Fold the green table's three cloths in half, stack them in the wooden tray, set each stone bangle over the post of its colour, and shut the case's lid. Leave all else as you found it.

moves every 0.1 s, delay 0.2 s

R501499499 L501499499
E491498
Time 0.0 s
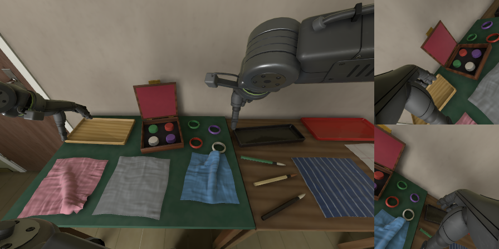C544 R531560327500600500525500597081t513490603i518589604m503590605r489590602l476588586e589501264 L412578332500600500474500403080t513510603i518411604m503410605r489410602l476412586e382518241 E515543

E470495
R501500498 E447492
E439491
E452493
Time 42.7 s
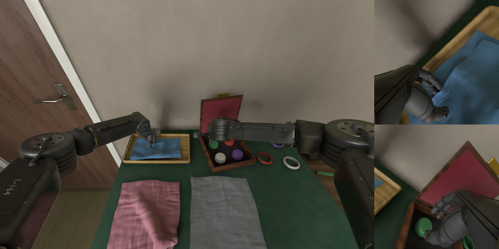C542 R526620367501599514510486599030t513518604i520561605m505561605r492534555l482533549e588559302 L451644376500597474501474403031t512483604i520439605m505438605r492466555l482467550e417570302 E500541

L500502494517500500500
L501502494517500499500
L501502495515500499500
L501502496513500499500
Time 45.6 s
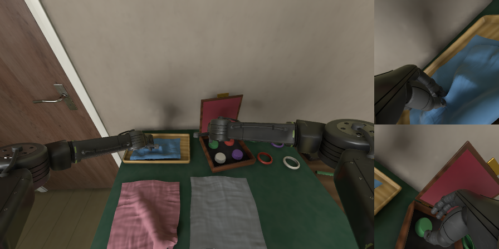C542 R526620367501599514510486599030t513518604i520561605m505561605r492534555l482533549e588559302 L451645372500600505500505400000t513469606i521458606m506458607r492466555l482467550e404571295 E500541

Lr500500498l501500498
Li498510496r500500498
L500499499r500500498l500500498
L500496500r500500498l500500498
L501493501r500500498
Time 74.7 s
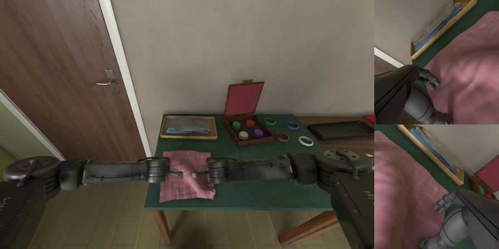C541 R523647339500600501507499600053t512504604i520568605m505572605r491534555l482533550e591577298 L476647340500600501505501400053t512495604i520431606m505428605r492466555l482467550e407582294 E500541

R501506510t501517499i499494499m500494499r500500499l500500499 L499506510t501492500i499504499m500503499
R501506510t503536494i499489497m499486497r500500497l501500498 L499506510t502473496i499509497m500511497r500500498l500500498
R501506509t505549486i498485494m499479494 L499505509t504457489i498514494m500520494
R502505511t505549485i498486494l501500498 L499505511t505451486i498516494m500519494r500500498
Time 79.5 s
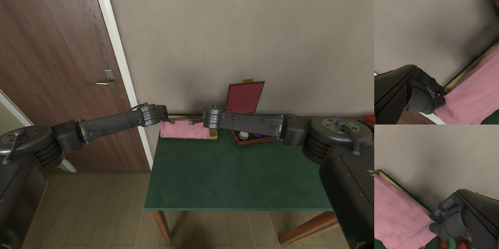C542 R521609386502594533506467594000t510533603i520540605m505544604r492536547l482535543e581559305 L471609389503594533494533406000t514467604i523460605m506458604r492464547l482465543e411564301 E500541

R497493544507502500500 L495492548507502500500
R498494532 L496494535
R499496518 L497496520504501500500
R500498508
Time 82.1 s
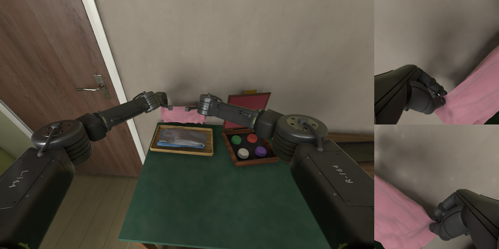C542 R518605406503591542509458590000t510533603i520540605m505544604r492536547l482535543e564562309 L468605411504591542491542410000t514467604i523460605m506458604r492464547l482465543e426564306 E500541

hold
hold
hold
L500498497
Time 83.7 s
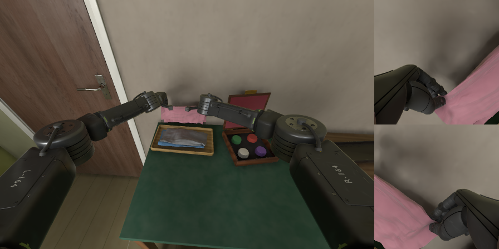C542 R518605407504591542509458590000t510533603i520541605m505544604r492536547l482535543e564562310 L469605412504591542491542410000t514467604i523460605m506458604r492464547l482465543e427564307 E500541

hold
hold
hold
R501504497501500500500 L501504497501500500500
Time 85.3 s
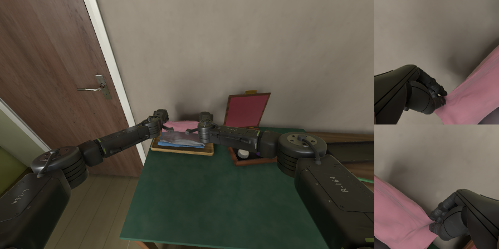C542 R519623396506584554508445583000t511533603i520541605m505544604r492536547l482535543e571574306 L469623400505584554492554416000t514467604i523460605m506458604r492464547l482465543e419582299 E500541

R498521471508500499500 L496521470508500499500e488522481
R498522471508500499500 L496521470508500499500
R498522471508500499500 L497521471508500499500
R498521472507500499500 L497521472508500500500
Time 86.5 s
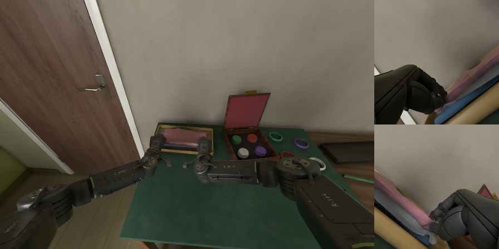C542 R517640374507571570506429571000t511533603i520541605m505544604r492536547l482535543e574589299 L467640379506571570493571430000t514467604i522460605m506458604r492464547l482465543e410599284 E500541

R501498499e501504498
Rt503509496i498496498m500497498r500500501l500500501e502505497 Lt500489496i496505498m499503498r500500501l500500501
Rt503498500i500508501m500507501r500498503l500500503 L500498499t499502499i499494500m500492500r500501503l501501504
Rt502487502i501517501m500515502r500499505l500499504 Lt499513501i499483501m500483501r500502507l501503505
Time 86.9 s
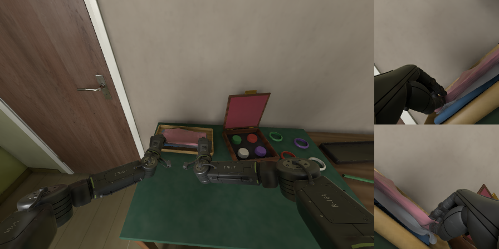C542 R517640374507571570507429570000t511533603i520541605m505544604r492536547l482535543e574589299 L467640379506571571493571430000t514467604i522460605m506458604r492464547l482465543e410599283 E500541

Rt501484502i500518500m500516501r500498507l501498506 Lt499515501i498484500m500481501r500501505l501502506
R500498499i499515499 Lt500514501i499484500
R500496498499500500500t500494500i499507499m500504500 L500496498499500500500t500507500m500494500r500500502
R500492497497500500500e505500498 L500493496497500500500t500502500i500496500m500499500l500500501
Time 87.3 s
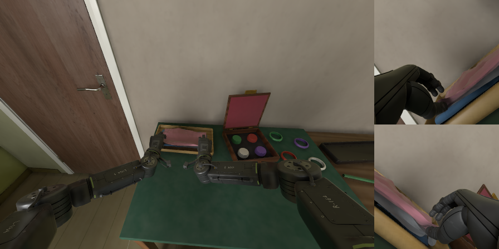C542 R517639374507571570507429570023t512522605i521557606m505558605r492534553l482533548e574590298 L467639379506571571493571430022t513478605i521445606m505442605r492466553l482468548e410599284 E500541

R500485495494500501500 L500485495494500500500r500500502
R500479492491500501500 L499479493491500501500e487480506
R501474492488500502500 L498474492487500501500r500500501
R504473492484500502500 L495473492484500502500r500501501
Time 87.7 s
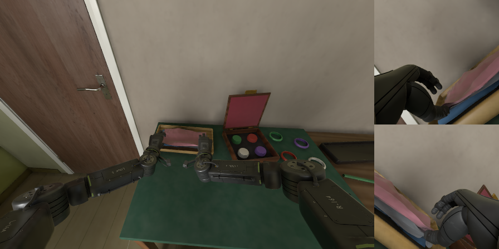C542 R517637373507574567507432573030t513518604i520561605m505560605r492533555l482533550e576590298 L467637378506573568494568427030t513482605i520439605m505439605r492466554l482468550e409598284 E500541

R507474493481500502500 L493474494480501502500
R509476493478500502500e516473505 L491476495478501502500
R511477493476500502500e516467506 L489477495476501502500
R511478493476499502500e512466507 L489478495475500502500
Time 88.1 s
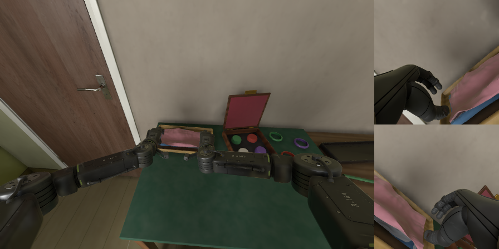C542 R518629371505584553508446584030t513518604i520561605m505560605r492533555l482533550e581584299 L465629376505584554493554416030t513482605i520439605m505439605r492466556l482468550e403589286 E500541

R511479494476500503500 L488479495476500502500
R510480494477500503500 L489480496477500502500
R509483495481500502500 L491483496481500502500
R506487495486499501500 L494487497486501501500
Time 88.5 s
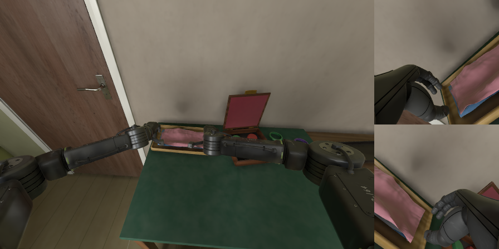C542 R522623368503595530509470595030t513518604i520561605m505560605r492533555l482533550e586574300 L461623374503595530491530405030t513482605i520439605m505439605r492467556l482468550e400577290 E500541

R504492497492500501500 L497492498491500501500
L499496498
hold
hold
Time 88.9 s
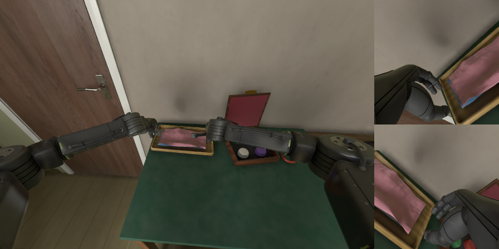C542 R524619367502599515509485598030t513518604i520561605m505560605r492533555l482533550e588569301 L459619373501599515491515402030t513482605i520439605m505439605r492467556l482468550e400571292 E500541

hold
hold
B504493499
B510480497
B517466495
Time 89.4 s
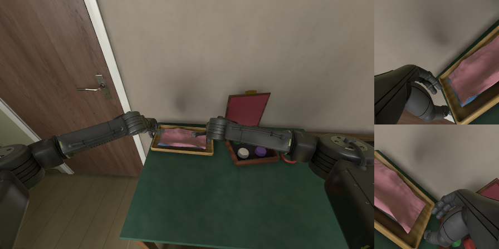C542 R524619367501599514510486598030t513518604i520561605m505560605r492533555l482533550e588569301 L459619373501599514491514401030t513482605i520439605m505439605r492467556l482468550e400570292 E500541

B522456493
B526450492
B527448492
B525451492
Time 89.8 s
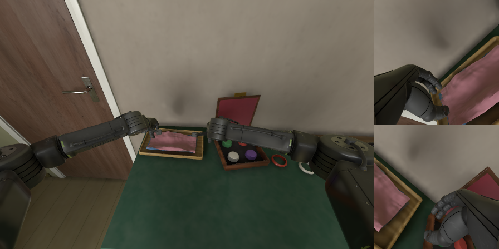C542 R525619367501599514510486598030t513518604i520561605m505560605r492533555l482533550e586569300 L460619373501599514491514401030t513482605i520439605m505439605r492467556l482468550e398571291 E500541

B521459493
B515470495
B508484497
hold
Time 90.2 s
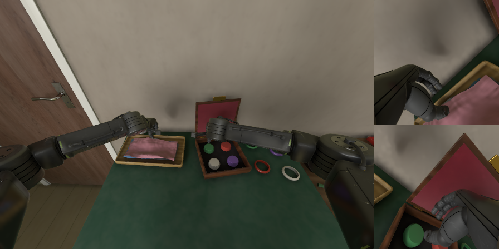C542 R523619366501599514510486599030t513518604i520561605m505560605r492533555l482533550e585569299 L459619372501599514491514401030t513482605i520439605m505439605r492467556l482468550e397570291 E500541

hold
hold
hold
hold
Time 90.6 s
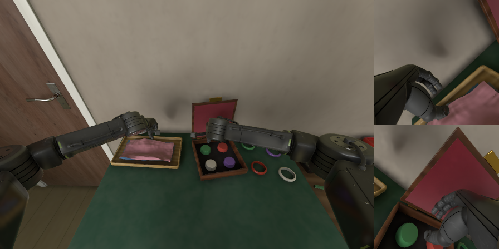C542 R524619367502599515509485598030t513518604i520561605m505560605r492533555l482533550e588569301 L459619372501599514491514401030t513482605i520439605m505439605r492467556l482468550e400570292 E500541

hold
hold
hold
R504500497500497500500t500497500i500503500m500503500
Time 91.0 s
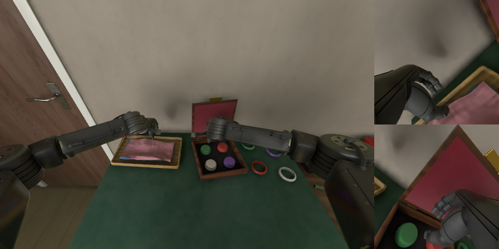C542 R524619367501599514510486599030t513518604i520561605m505560605r492533555l482533550e587569301 L459619373501599514491514401030t513482605i520439605m505439605r492467556l482468550e400570292 E500541

R510502496499494500500t500491500i500508500m500509500
R520505492499489500500t500486500i500513500m500514500
R528507489498484499500t500483500i500517500m500517500
R535508487498480499500t500483500i500515501m500517500
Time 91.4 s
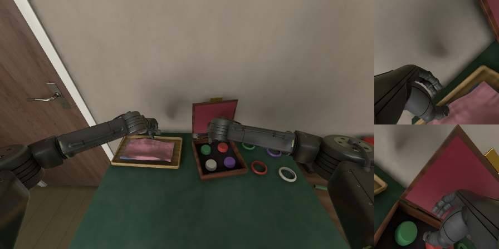C542 R525620366501599514506486599040t512513604i520566605m505566605r492533555l482533550e589569300 L459619373501599514491514401030t513482605i520439605m505439605r492467556l482468550e400570292 E500541

R539509486498478499500t500488500
R540509485498477499500i500506500
R540510485498477499500e533488471
R540509485497477499500
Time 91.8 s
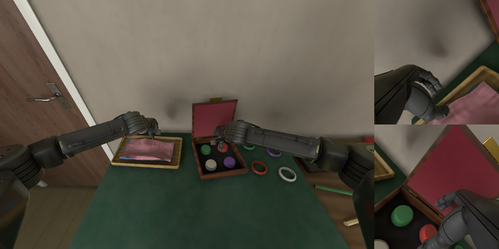C542 R536622362500599512484488598077t512494605i520583606m505584606r492533555l482533550e600568293 L459619373501599514491514401030t513482605i520439605m505439605r492467556l482468550e400571292 E500541

R540509485497477499500
R540510485497476499500
R540509485497476499500
R540509485498477499500
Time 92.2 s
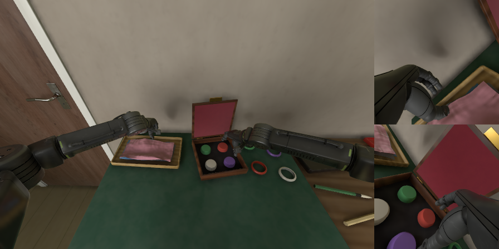C542 R549626358498600508459492591079t512494605i520586605m505585605r492533555l482533550e610564283 L459619373501599514491514401030t513482605i520439605m505439605r492467556l482468550e400570293 E500541

R540509486498477499500
R540510485498477499500
R540510486498477499500
R538510485498478500500
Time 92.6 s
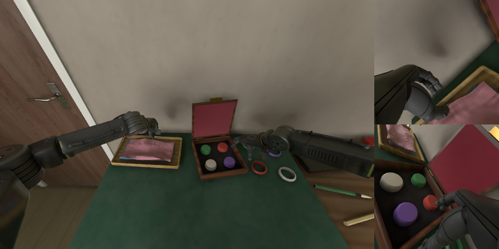C542 R562629353498600505437495578079t512494605i520586605m505585605r492533555l482533550e616561276 L459619373501599514491514401030t513482605i520439605m505439605r492467556l482468550e400570293 E500541

R536512486498481500500
R533516486499486500500
R529518488500491500500
R523517490
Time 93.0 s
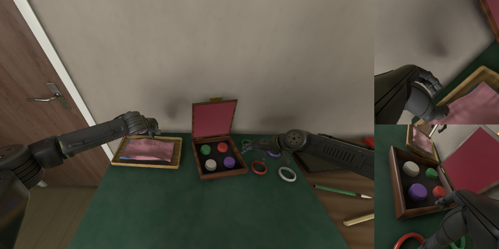C542 R574633349498600502421497561079t512494605i520586605m505585605r492533555l482533550e619563271 L459619373501599514491514401030t513482605i520439605m505439605r492467556l482468550e400570293 E500541

R516513493500498499500
R509508495
hold
hold
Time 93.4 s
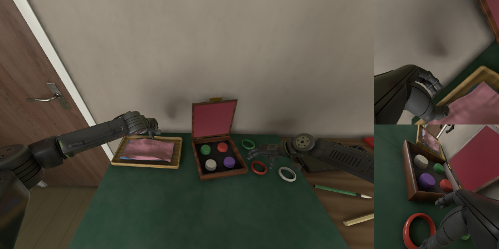C542 R582639346498600502418497557079t512494605i520586605m505585605r492533555l482533550e620566268 L459619373501599514491514401030t513482605i520439605m505439605r492467556l482468550e400570293 E500541

R500499499
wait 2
R498508497
R497517495
R497522495
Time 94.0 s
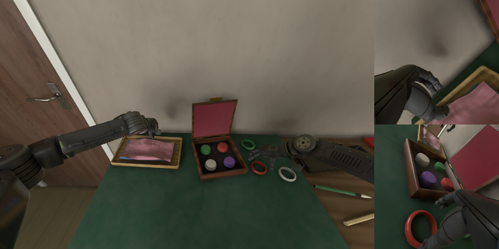C542 R583639346498600502418498557079t512494605i520586605m505585605r492533555l482533550e620566268 L459619373501599514491514401030t513482605i520439605m505439605r492467556l482468550e400570293 E500541

R498520496
R499514498500500500500
hold
hold
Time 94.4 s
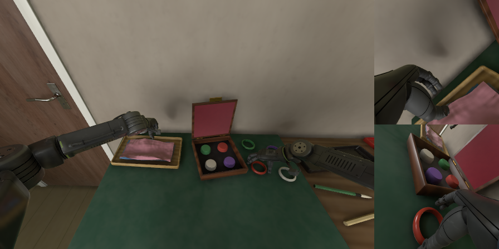C542 R582646345498600501418498557079t512494605i520586605m505585605r492533555l482533550e619568269 L459619373501599514491514401030t513482605i520439605m505439605r492467556l482468550e400570293 E500541

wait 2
R499499498t500505500i500496500m500495500
R499498498
Ri500496500
Rt500505500i500496500m500495500
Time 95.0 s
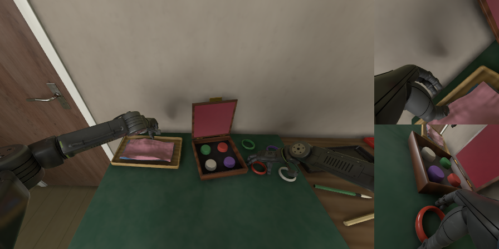C542 R582647345498600501418498557078t512494604i520585606m505584605r492533555l482533550e619569269 L459619373501599514491514401030t513482605i520439605m505439605r492467556l482468550e400570293 E500541

Rt500505500i500496500m500495500
Rt500505500i500496500
Rt501500500i500496500m500501500
Rt500502500i500501500m501500500
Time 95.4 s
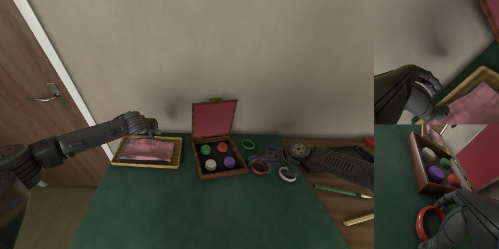C542 R582647344498600501418498557067t512499604i520578606m505579605r492533555l482533550e619569269 L459619373501599514491514401030t513482605i520439605m505439605r492467556l482468550e400570293 E500541

Rt500507501i500499500m500497500
Rt500513501i500497500m500495500r500501498l500500498
R499497499t500515501i499494501m500493500r500500497e499497504
R499495499l501500498
R498486500t500512500m500492499r500500498l501501498
R496478501i500493500r500500498
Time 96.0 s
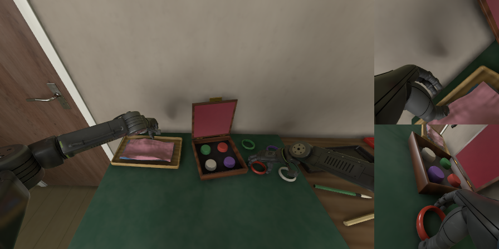C542 R582647344498600501418498557065t513501605i520578605m505579605r492534553l482533548e619569269 L459619373501599514491514401030t513482605i520439605m505439605r492467556l482468550e400570293 E500541

R490468506r500500498l500500498
R482465512
R471470521500499500500t501513500i499495500m500494500r500500498l500500498
R460478529500498500500
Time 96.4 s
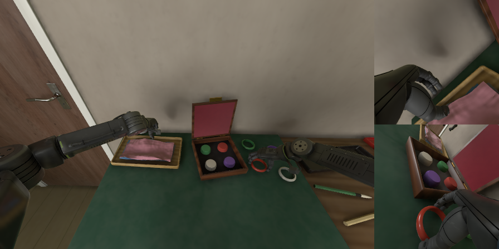C542 R581641345498600501418498557064t512501604i520577606m505578605r492534551l483534546e620566269 L459619373501599514491514401030t513482605i520439605m505439605r492467556l482468550e400570293 E500541

R451487535500498500500e473499543
R446493538500497500500m500493500r500501498l500501498
R445496540
R446498539501498500500
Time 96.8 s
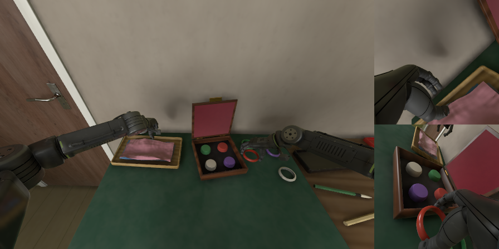C542 R570633353498600501417498556064t513501604i520577605m505579605r492534549l482534545e615565277 L459619373501599514491514401030t513482605i520439605m505439605r492467556l482468550e400571293 E500541

R450502535501498500500
R457506529t500512501r499501499l500501500
R469509520
R480509512
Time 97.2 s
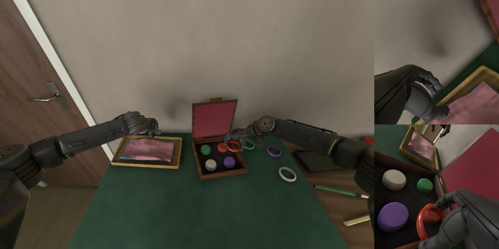C542 R553633366498600501415498553064t513501604i520577605m505579605r492534547l482534543e603566290 L459619373501599514491514401030t513482605i520439605m505439605r492467556l482468550e400570292 E500541

R490506506
hold
hold
hold
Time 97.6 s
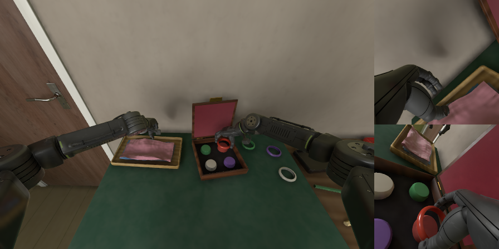C542 R545636372498600501415498553064t513501605i520577605m505579605r491535547l482535543e595569296 L459619372501599514491514401030t513482605i520439605m505439605r492467556l482468550e400570292 E500541

hold
R500502499
R501505500
R501510500
R501513500
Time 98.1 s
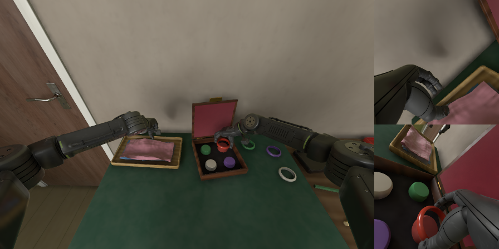C542 R545637372498600501415498553064t513501605i520577605m505579605r491535547l482535543e594570296 L459619373501599514491514401030t513482605i520439605m505439605r492467556l482468550e400570292 E500541

R500515500
R500516500
R500514499t499513500r500501500
R500511499
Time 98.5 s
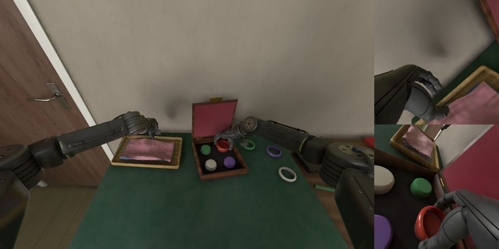C542 R545641373498600501415498553064t513501605i520577605m505579605r491535547l482535543e593572297 L459619373501599514491514401030t513482605i520439605m505439605r492467556l482468550e400570292 E500541

R500507499
hold
hold
hold
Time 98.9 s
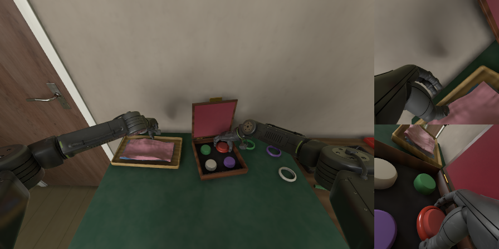C542 R545645373498600501415498553064t512501605i520577605m505579605r491536547l482535543e591575297 L459619373501599514491514401030t513482605i520439605m505439605r492467556l482468550e400570292 E500541

Rt500509501i500496501m500495500
R500498499t500503500i500499500m500498500
Rt500499500i500501500m500501500
R500496499t500499500e499495502
R500488498t500499500i500502500m500502500
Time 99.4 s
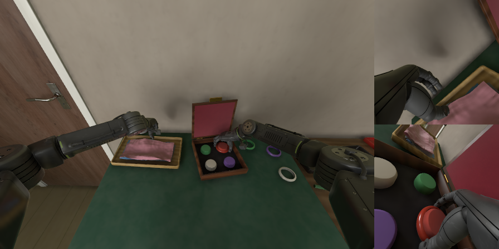C542 R545645373498600501415498553065t512500605i520577606m505579605r491536547l482535543e591575297 L459619373501599514491514401030t513482605i520439605m505439605r492467556l482468550e400570292 E500541

R501479498t500498500i500503500m500503500
R507471498t500495500i500506500m500506500r500499501l500499501
R517468499m500504500l500500502
R534472499r500498505l500499503
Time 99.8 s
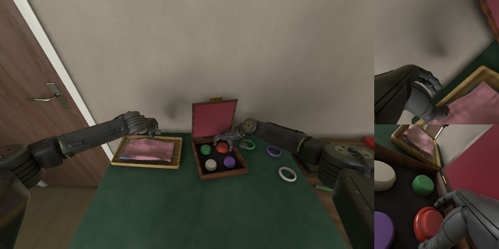C542 R545642373498600501415498553069t512498604i520580605m505581605r491536547l482535543e593572297 L459619373501599514491514401030t513482605i520439605m505439605r492467556l482468550e400570292 E500541

R549480499t501499500i500501500r500499504l501498505
R561487499
R566492500500501500500r500500502l500500502e512499490
R559496501500505500500r500500502l500500501
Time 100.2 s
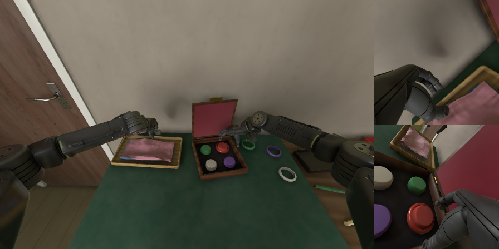C542 R554633373498600502415498553078t512494604i520585605m505585605r491534551l482534546e598569294 L459619373501599514491514401030t513482605i520439605m505439605r492467556l482468550e400570292 E500541

R548497503500509500500l500500501
R532499504500516500500r500500502
R520500506500520499500r500500502
R511501507500524499500l501500501
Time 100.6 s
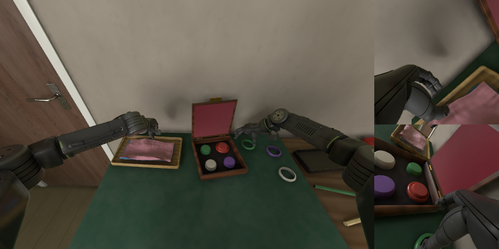C542 R573632374498600501417497556079t513493604i520585605m505585605r492534553l482533549e602569291 L459619373501599514491514401030t513482605i520439605m505439605r492467556l482468550e400571292 E500541

R507501508500525500500
R505502508500525500500
R504504508500524500500e499490503
R504509507501521500500
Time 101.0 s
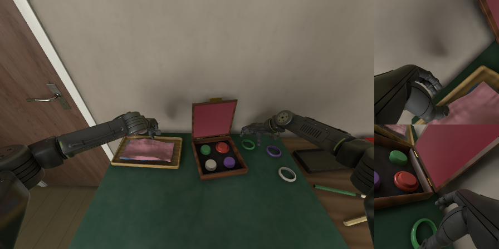C542 R578632376499600501433498574079t513494604i520585605m505585605r492534555l482533550e604567289 L459619373501599514491514401030t513482605i520439605m505439605r492467556l482468550e400571292 E500541

R503514506501516500500
R503517504501510500500
R502516503
R501511501
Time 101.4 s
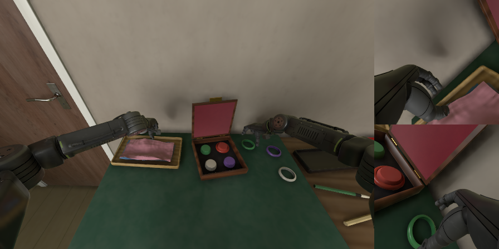C542 R580635379499600502453498588079t513493604i520585605m505585605r492534555l482533550e604565290 L459619373501599514491514401030t513482605i520439605m505439605r492467556l482468550e400570292 E500541

hold
hold
hold
hold
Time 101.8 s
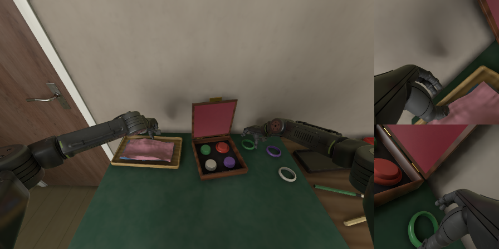C542 R581639380499600502457497590079t513493604i520585605m505585605r492534555l482533550e603567290 L459619373501599514491514401030t513482605i520439605m505439605r492467556l482468550e400570292 E500541

hold
hold
R499499498
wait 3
R499508500
R500517501
R500522500
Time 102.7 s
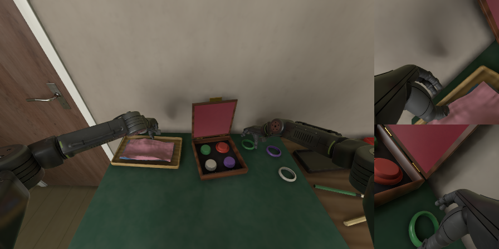C542 R580639380499600502457497590079t513493604i520585605m505585605r492534555l482533550e603567290 L459619373501599514491514401030t513482605i520439605m505439605r492467556l482468550e400570292 E500541

R500520500
R500513499
hold
hold
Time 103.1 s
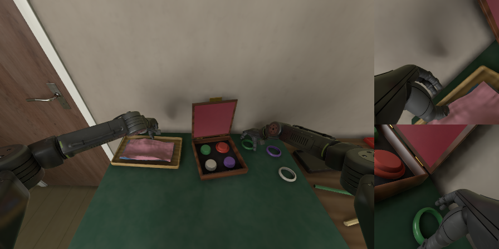C542 R581645380499600502457498590079t513493604i520585605m505585605r492534555l482533550e600572291 L459619373501599514491514401030t513482605i520439605m505439605r492467556l482468550e400570292 E500541

R499500498
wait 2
Rt500505500i500495500m500496500
R499498499
Rt500505500m500496500
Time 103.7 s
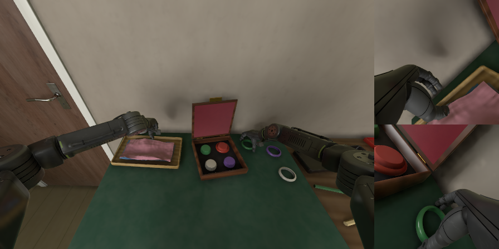C542 R581647380499600502457498590079t512493604i520585605m505585605r492534555l482533550e599573292 L459619373501599514491514401030t513482605i520439605m505439605r492467556l482468550e400570292 E500541

R498497499t500506500i500496500m500495500
Rt500505500i500496500m500495500
Rt500505500i500496500m500495500
Rt500501500i500499500m500501500
